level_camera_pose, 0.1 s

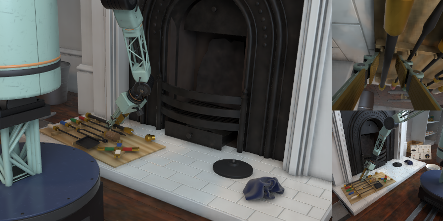R -253 705 1984, -49 76 43, -67 -1 -74, 42. Base. Camera 794, 1 30 95, 100 -3 0
R437676746451576543433499426042 B500500500

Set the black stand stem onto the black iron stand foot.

R437677746452575545432500427042
